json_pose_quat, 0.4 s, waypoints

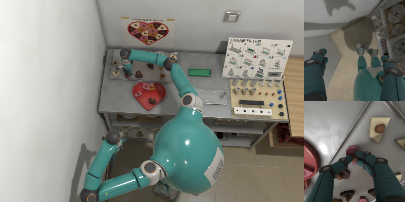R 610 -345 833, 0 -1 -100, 91 -41 0, 7, tips 0 -13 145, 12 11 147, -12 12 147. L 308 208 1023, 0 0 -100, 0 -100 0, 126, tips 0 75 145, 12 -74 147, -12 -74 147. Base. Camera -99 534 2661, 22 -38 -90, -86 -51 0
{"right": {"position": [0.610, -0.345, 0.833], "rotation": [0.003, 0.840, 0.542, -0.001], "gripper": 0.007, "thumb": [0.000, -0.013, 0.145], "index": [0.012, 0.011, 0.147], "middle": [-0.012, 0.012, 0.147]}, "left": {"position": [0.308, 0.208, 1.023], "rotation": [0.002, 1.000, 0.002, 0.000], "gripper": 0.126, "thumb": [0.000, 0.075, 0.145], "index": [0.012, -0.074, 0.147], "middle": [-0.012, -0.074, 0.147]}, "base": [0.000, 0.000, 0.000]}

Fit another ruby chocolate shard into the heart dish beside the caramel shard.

{"right": {"position": [0.597, -0.343, 0.859], "rotation": [0.003, 0.807, 0.591, -0.001], "gripper": 0.000, "thumb": [0.000, -0.003, 0.141], "index": [0.012, 0.004, 0.144], "middle": [-0.012, 0.004, 0.144]}, "left": {"position": [0.309, 0.208, 1.023]}}
